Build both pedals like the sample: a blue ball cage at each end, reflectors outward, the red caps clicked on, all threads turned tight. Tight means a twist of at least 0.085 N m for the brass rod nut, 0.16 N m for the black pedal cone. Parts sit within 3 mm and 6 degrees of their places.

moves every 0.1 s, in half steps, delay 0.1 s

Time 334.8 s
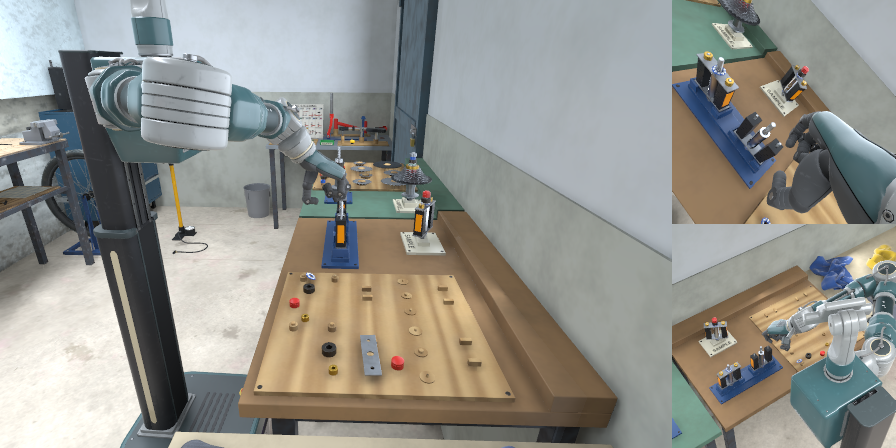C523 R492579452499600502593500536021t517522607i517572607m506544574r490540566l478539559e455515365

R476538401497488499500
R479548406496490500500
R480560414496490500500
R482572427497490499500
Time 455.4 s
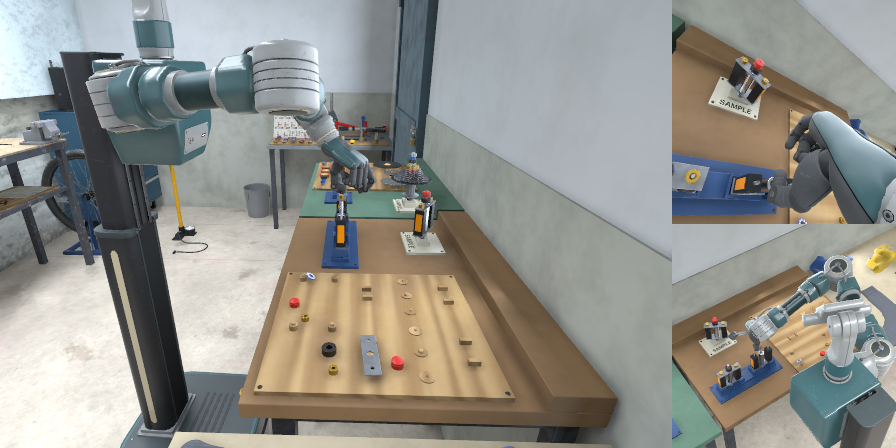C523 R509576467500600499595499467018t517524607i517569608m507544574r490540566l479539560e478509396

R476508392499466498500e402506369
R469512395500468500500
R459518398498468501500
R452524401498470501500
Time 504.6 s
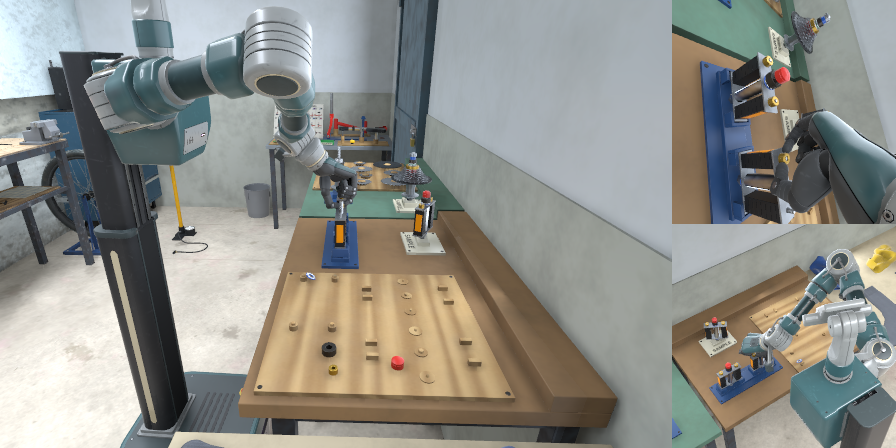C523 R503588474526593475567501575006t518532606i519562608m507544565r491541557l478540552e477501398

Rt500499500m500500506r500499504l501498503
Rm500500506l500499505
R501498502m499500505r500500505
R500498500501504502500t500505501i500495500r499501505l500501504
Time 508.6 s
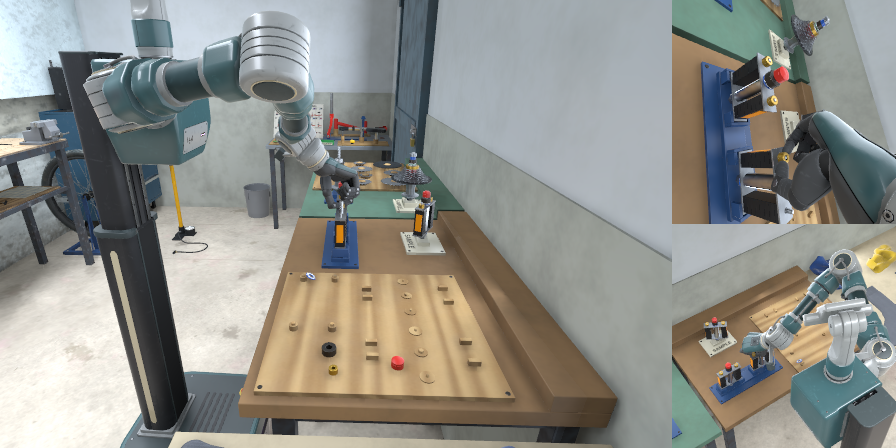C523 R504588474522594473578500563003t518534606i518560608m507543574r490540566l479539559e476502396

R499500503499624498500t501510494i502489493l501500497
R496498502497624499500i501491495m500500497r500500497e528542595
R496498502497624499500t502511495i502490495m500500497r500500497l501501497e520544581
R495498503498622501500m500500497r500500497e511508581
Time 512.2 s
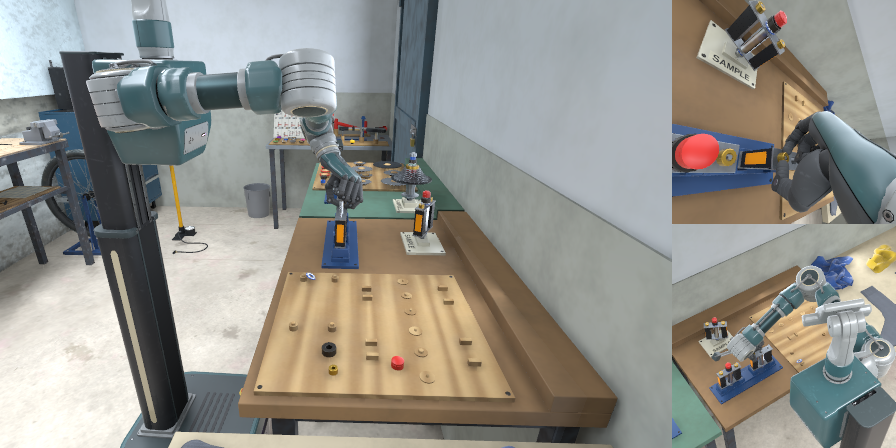C523 R502588473480594472581500442001t518535606i519558607m506543568r490540560l479540555e485512424

R499498503498530501500
Ri502489494m500500497r500501498l500501498
hold
R496500502500496500500t501508496i502492496
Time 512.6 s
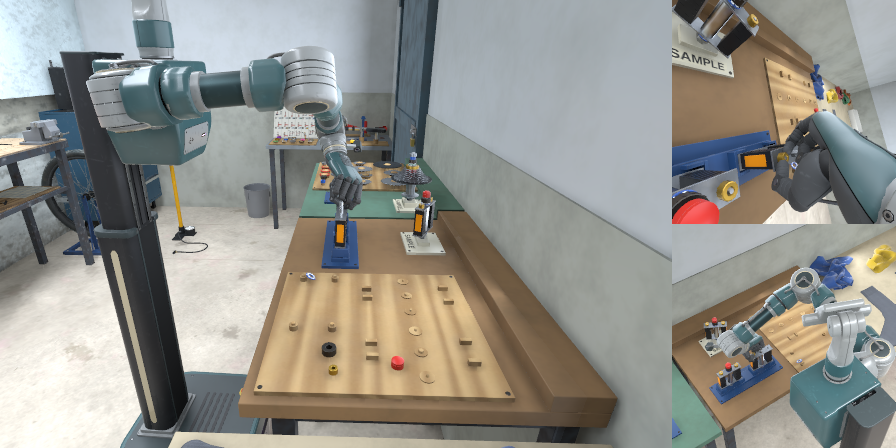C523 R502588474474594476566499425001t518535606i518558608m506543565r490541558l478541552e486511429

R496500502500484500500t500503499i500497499m500500501l500500501
R498498501500466500500t500499500i500501500m500500502r500500501
R501500502502432499500t500498500
R501500502502402499500t500498500i500502500e491458458
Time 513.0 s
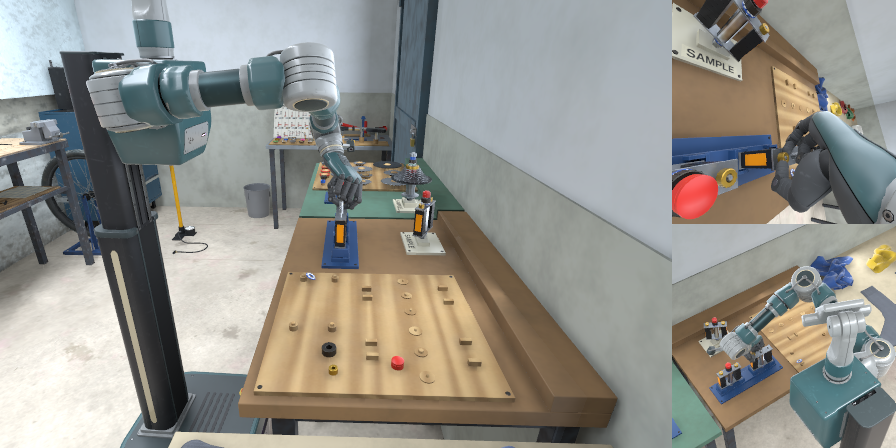C523 R502588474479594472578499437002t518534606i518560608m506543566r490541558l478541553e485509429

R498498501500388500500t500498500i500502500
R496498500500384500500e485484415
R498500501502384499500
R498500501502386499500i500501500m500500501r500500501l500499501
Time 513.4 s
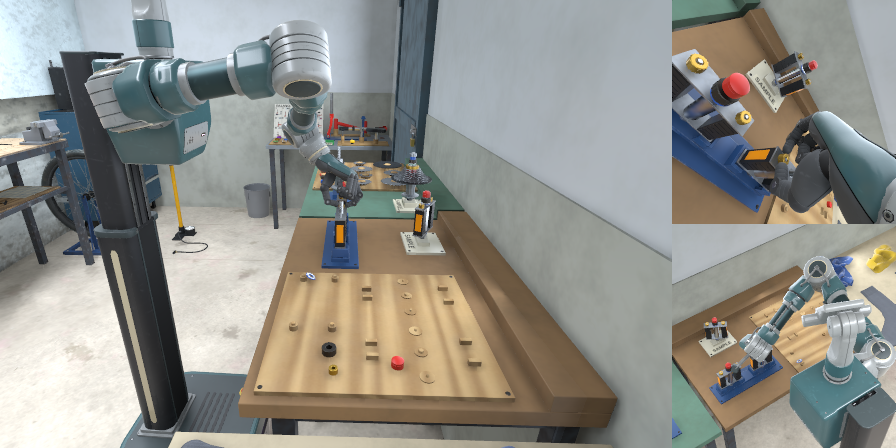C523 R503588474504594465599500512006t518532606i518562608m506543566r490541558l478541553e483503417

R498498501502386499500m500500503r500500502l500500502e459474398
R496498502502392499500m500500503l500500502
R496498502502430499500t499500500m500500504r500500502
R499500503502472499500m500500504r500500502l500500502
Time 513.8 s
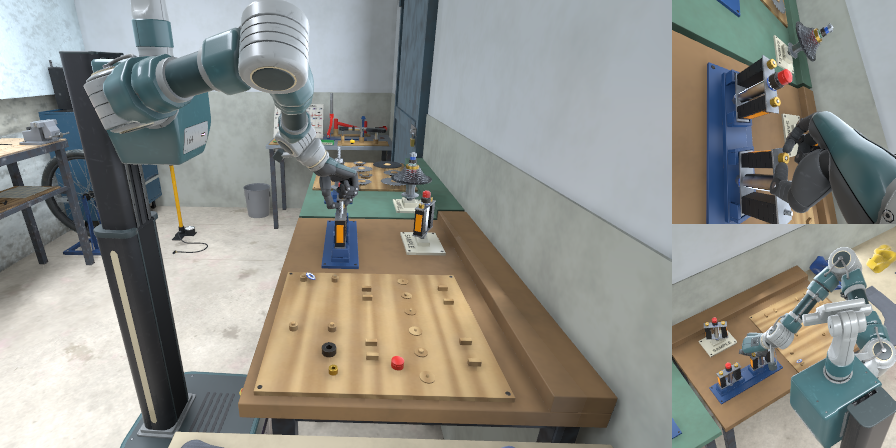C523 R504588474528594478562500578006t518532606i518562608m506543569r490541560l478541555e476499397

Rm500500504
Rr500500502
Rr500500502l500500501
Ri499500500
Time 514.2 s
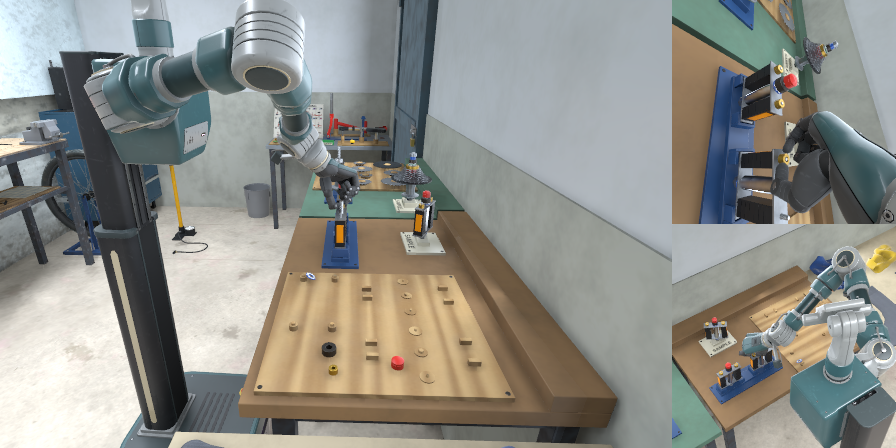C523 R504588474529594480558500581006t517532606i518563608m506543573r490541563l478541557e474498394

R498500501501504502500t500505501i500495500m500500501r500499503l501498503
R498500501498508501500
R499500503498536501500t500504500i500494499e515504528
R499500503498578501500t500500498i500497498
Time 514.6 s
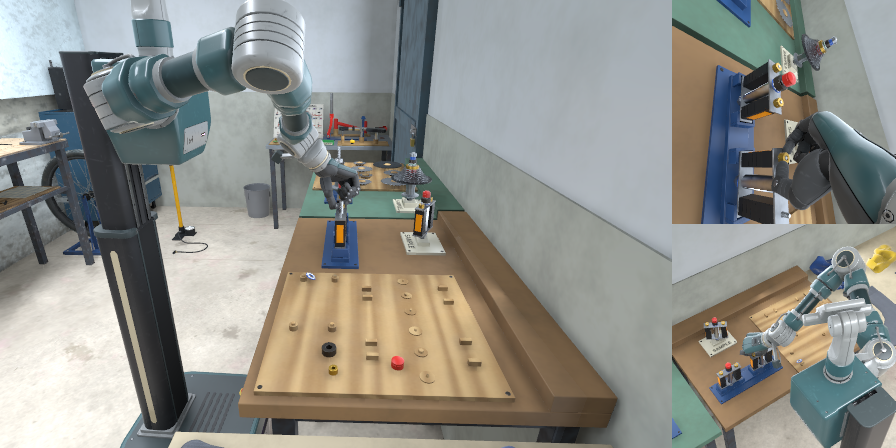C523 R504588474527594478562500578002t517535607i518560609m506543574r490540566l479539560e475499394

R499500503500610500500t501504496i501494496m500500498r500500498l500501498e542528591
R499500503497622499500t502509494i502491494m500500497r500500497l501500497
R498500501497622499500t502511495i502490495m500500497l501501497e532536602
R496498502497622499500t501511495i502489495m500500497r500500497l501501497
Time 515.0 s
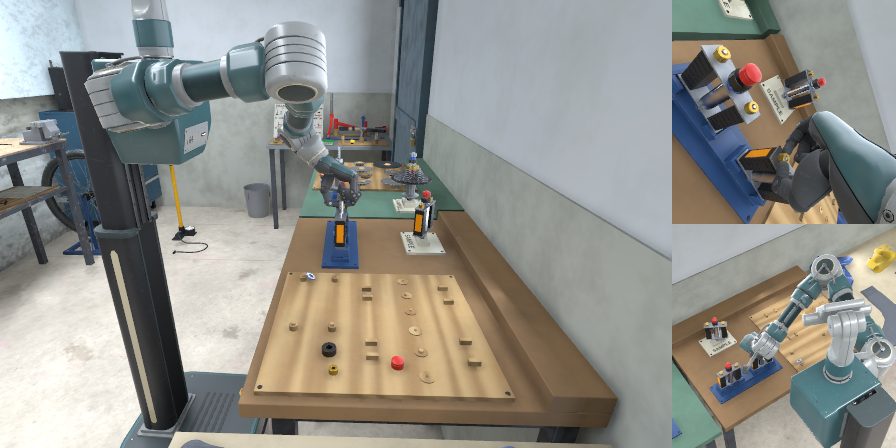C523 R503588473504594466599500514001t518535605i518558607m507543572r491540564l479539557e482504410

R496498502497622499500m500500497r500500497e517546574
R496500502498624501500m500500497l500500498e509522573
R496500502498596501500m500500497r500500497l500500498e503496554
R496498502498550501500
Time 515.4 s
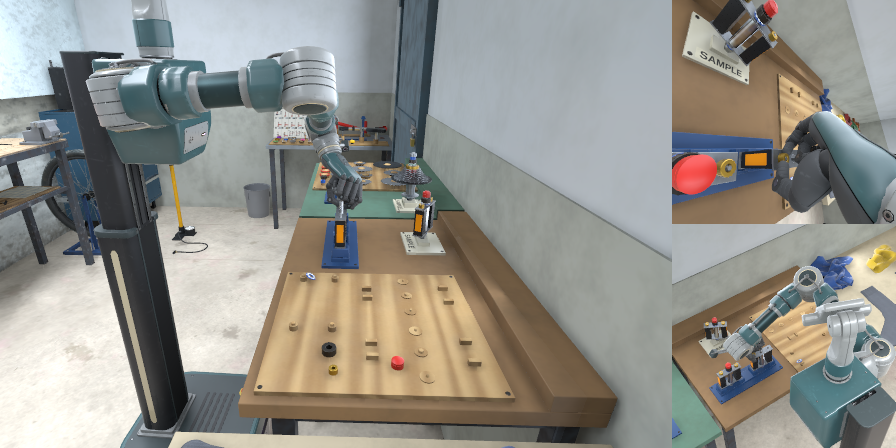C523 R502588474477594474575499434001t517535606i518558608m507543568r491540560l479540554e486511426

R496498502500514500500t502511494m500500497r499501497l500501498
hold
hold
R499500503500484500500t500506497i501494497
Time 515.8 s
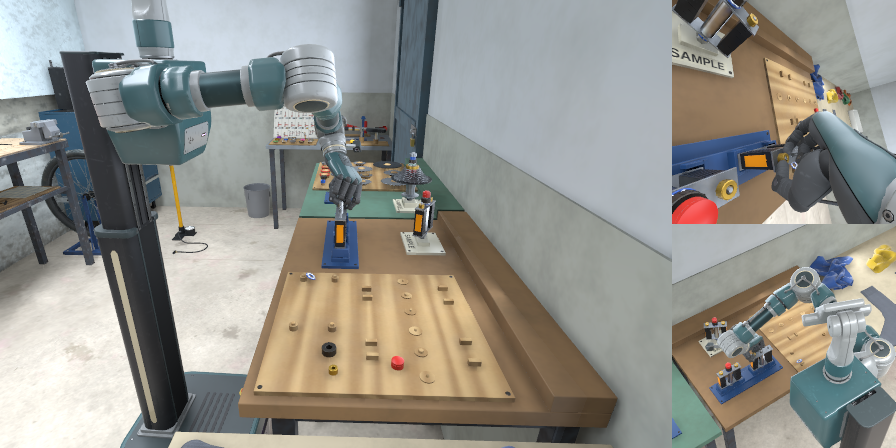C523 R502588474474594477566499425001t518535606i518558608m507543565r490541557l479541552e486510429

R501500502500464500500t499500500i500499500m500500501r501500501l500499501
R500498500500430500500t500499500i500501500e494466478
R498498501500402500500t500498500i500502500
R496500500500388500500t500497501i500502500
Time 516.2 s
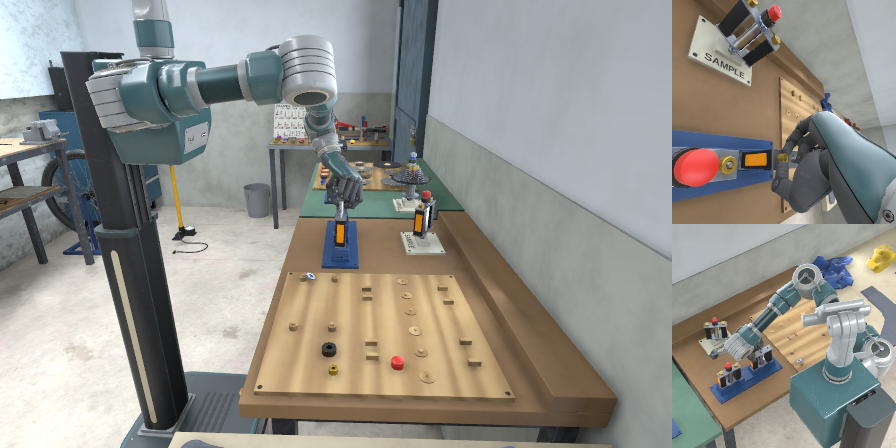C523 R503588473484594469588499453003t518534606i518559609m507543566r491541558l478540553e485507427

R497500499500386500500i500502499e487490414
R500500500502384499500t500498500i500502500
R498500501503384501500t500500499i500502500m500500503r499499502l500500502e468482393
R496498502503384501500m500500506r500498503l501499504
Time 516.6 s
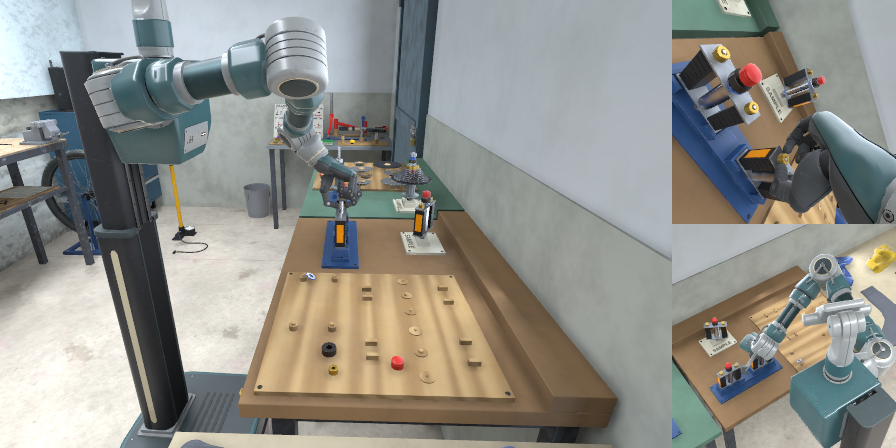C523 R504588473511594466595500532007t518531607i518562608m507543566r491541558l478540553e482502412

R496498502502392499500e455474408
R498498501502430499500m500500504r500500502l500500503
Rm500500503r500500502l500500502
Rl500500502
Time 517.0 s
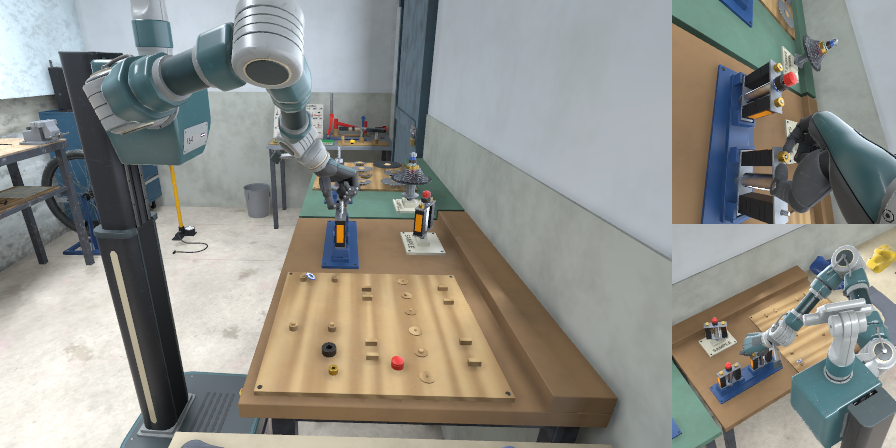C523 R503588474528594479558501581007t518531606i518563608m507543572r491539562l479539557e475497395

Rr500500502
Rl500500501
hold
R499500503500504500500t500505500i501494499r499501502
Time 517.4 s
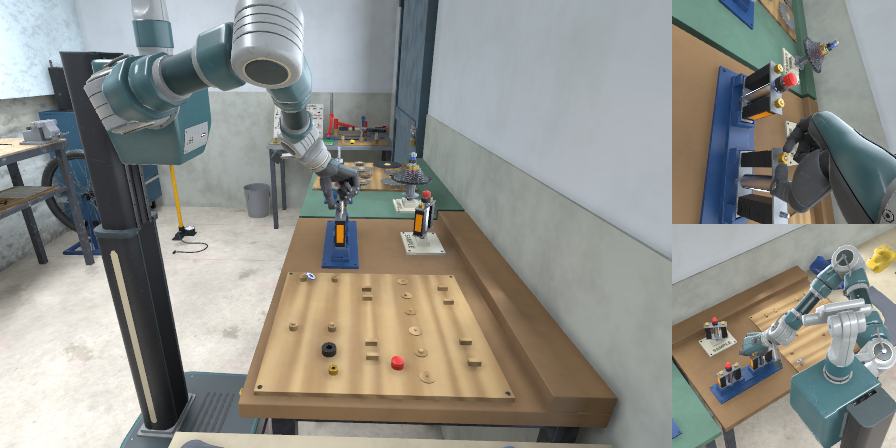C523 R504588474528594479558500581007t518531606i518563608m507543574r491539564l479539559e474497394

R499500503499508498500
R499500503499536498500i500495500
R499500503500578500500t500500499i500498499e532524560
R497502503500610500500t501504497i501495497m500501498r500501498l501500498
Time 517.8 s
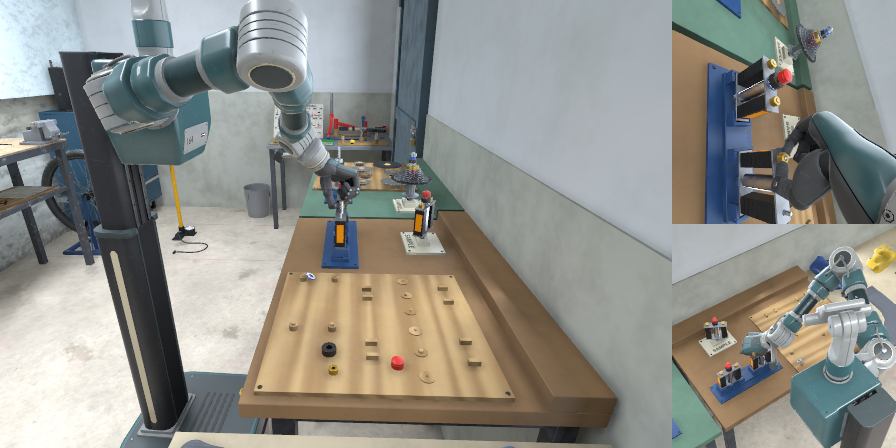C523 R504588474524594475572500570002t517534607i518559608m507543574r490540566l478539559e476498396

R500500504500620500500t502509495i502491494m500500497r500500497e541554593
R499500503498622501500t502510495i502490495m500500497r500500497l501500497
R496498502498622501500t501511495i501489495m500500497r500500497e523548584
R495500503497622499500m500500497r500500497l501500498e516538583
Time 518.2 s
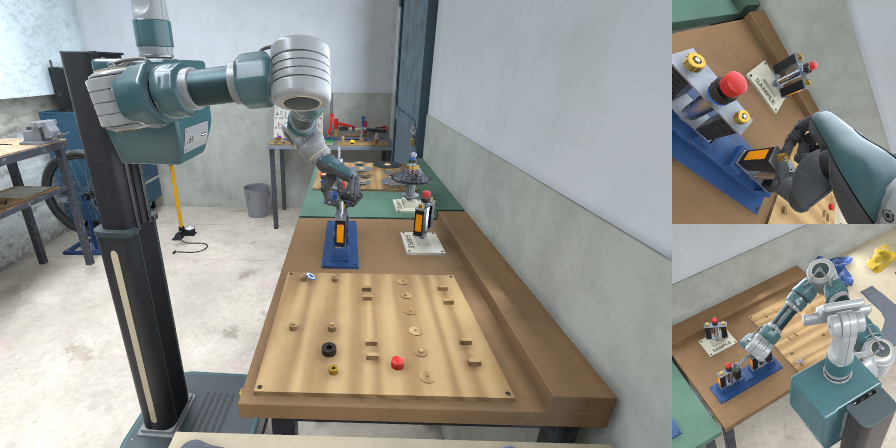C523 R503588473497594466600500492001t518534606i519558607m507543571r490540563l479539557e483508414

R495500503497622499500i502489494m500500497r500500497l500500498e508506575
R496500502498598501500m500500497r500500497l500500498e503486558
R499498503498550501500
R498500501500514500500m500500497r500501497l500501498
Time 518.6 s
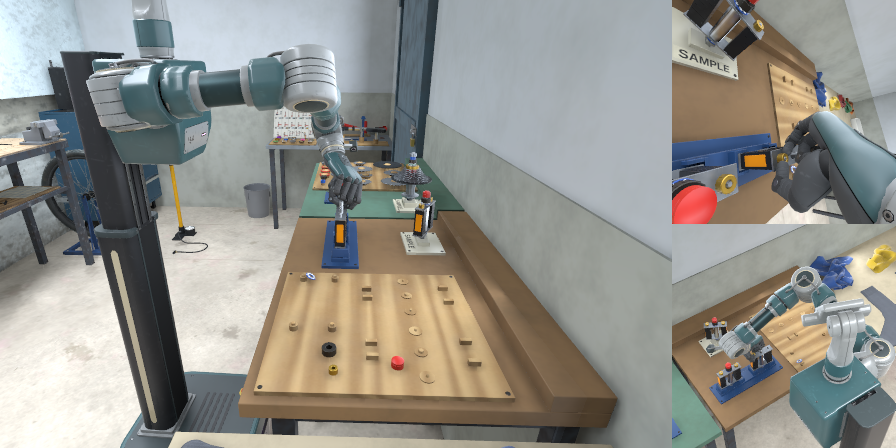C523 R502588474475594476567499426001t518534606i519558608m507544567r490540559l479539554e486510428

R496500502
hold
Rm500501498r500501499l500501499
R499500503
hold
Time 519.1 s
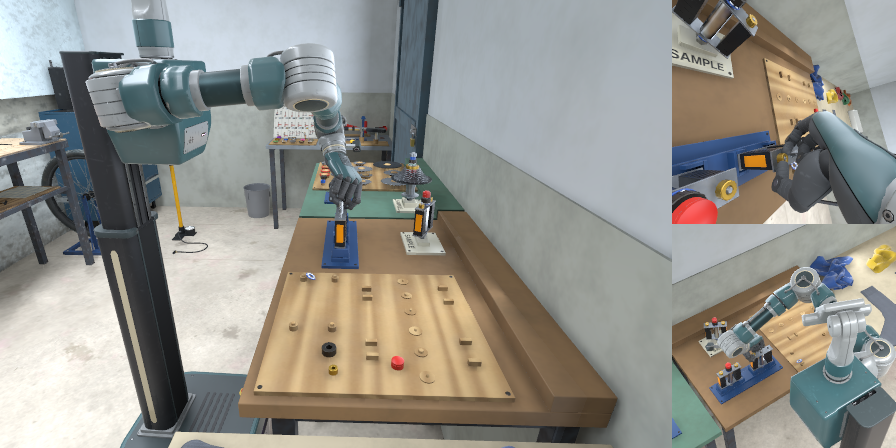C523 R502588474475594476566499425002t518535606i519558608m507544563r490541557l478541552e486510429

R499500503t502511494r499501499l500501499
hold
hold
R499500503500484500500t501506497i501494497
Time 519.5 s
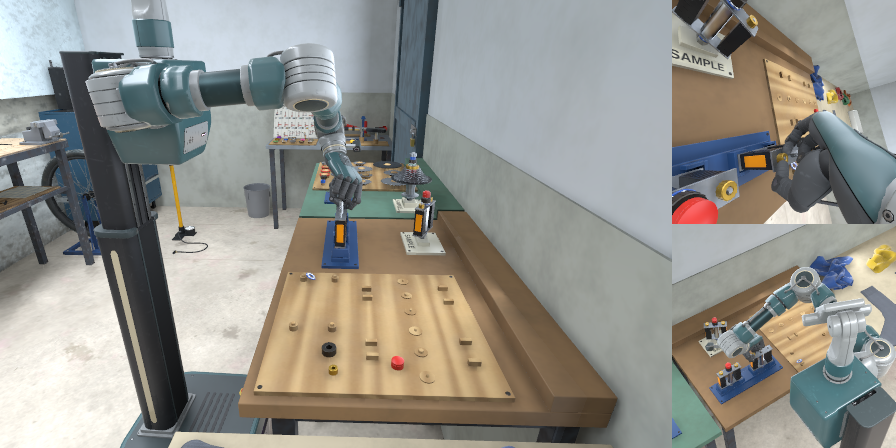C523 R502588474475594476566499425002t518535606i519558608m507545563r490542556l478542551e486510430

R499500503500464500500t499500500i500499500r501500500l500499500
R499500503500432500500t500499500i500501500e495470480
R499500503500404500500t500498500i500502500
R496498502500386500500t500497501i500502499
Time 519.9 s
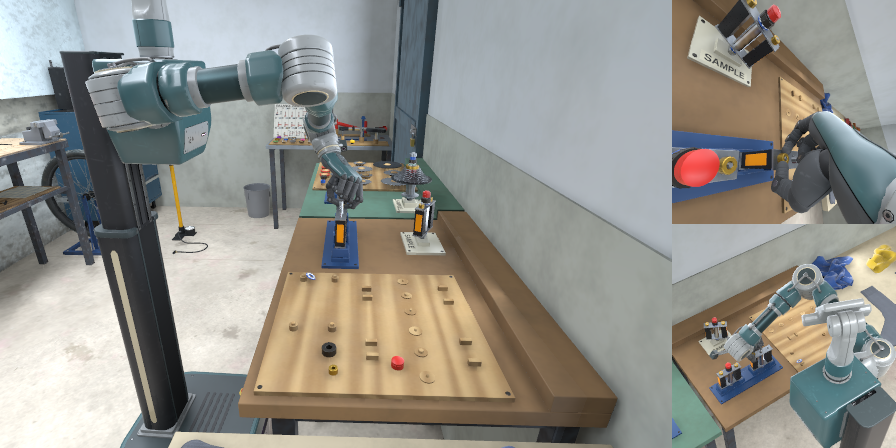C523 R503588474484594469588499452003t518534606i519559608m507545563r490542556l478541551e485507428

R496500500500384500500t500497501i500502499e487502405
R498498501500384500500t500498500i500502500e480518386
R500500500500386500500t499500499i499502500m500499505r500498503l501500503
R500498500502386499500m500498507r500498506l501499503e458482390
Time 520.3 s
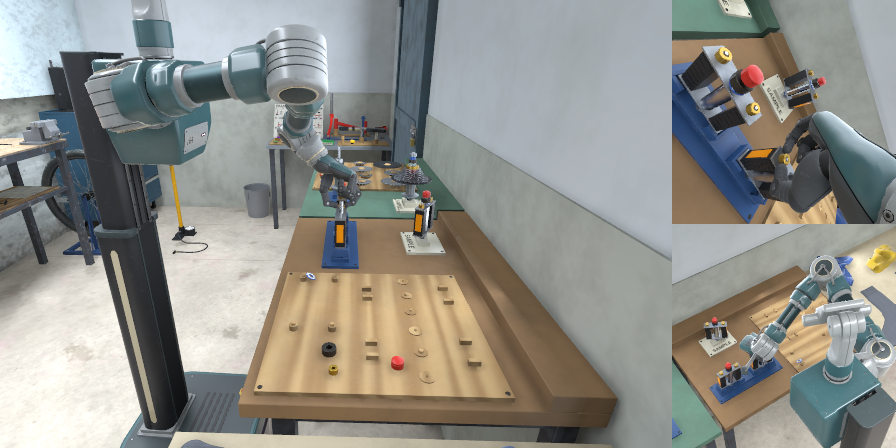C523 R503588474511593466595500533008t518530606i519562608m507544563r491542556l478541551e482505411

R498498501502392499500t500501500m500499508l501498506
R496498502502430499500m500500506l500499504
R499498503502472499500r500500502l500500503
Rm499501502r500500502l500500502
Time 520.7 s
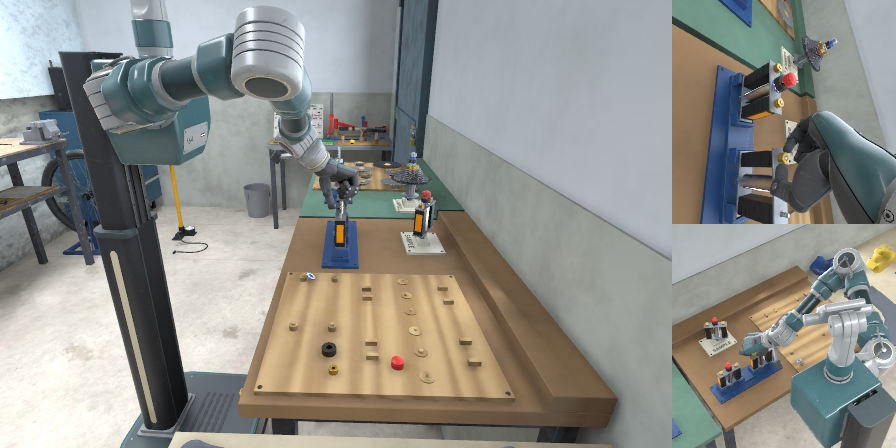C523 R503588474529593479558500581007t518531606i518563608m507543572r491540562l478539557e475501393

hold
R500500500t500503500i500497500m500500501r499500503l501499502
R500500500500508500500t500505500i500495500
R498502501501520502500m500500501e508502512
